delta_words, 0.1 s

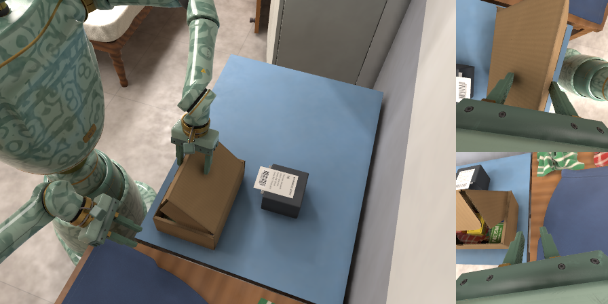R -230 918 378, 73 67 -14, -18 -1 -98, 30. L -90 886 565, -9 97 -22, -94 -1 35, 66. Base. Camera 1063, 0 83 56, 100 0 0

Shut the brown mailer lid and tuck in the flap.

R right 1 tipaway 0 L right 1 down 1 tipaway 0 close 1 B500500500
